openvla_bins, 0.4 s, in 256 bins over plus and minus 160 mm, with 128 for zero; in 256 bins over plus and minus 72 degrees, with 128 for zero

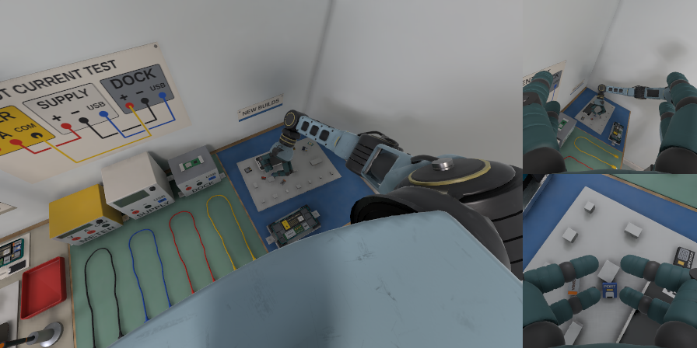R 39 3 780, -37 84 40, -82 -50 29, 18, tips 19 -17 109, 19 17 109, -19 17 109, -19 -17 109. L -452 -65 114, 73 -56 40, 65 37 -67, 112, tips 19 66 131, 19 -66 131, -19 -66 131, -19 66 131. Base. Head -28 60. Camera 719, 0 -50 -87

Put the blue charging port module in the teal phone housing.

129 134 139 128 128 129 41 128 128 128 128 128 128 128 128 128 128 128 128 128 128 128 128 128 128 255 128 128 128 128 128 128 128 128 128 128 128 128 128 128 128 128 128
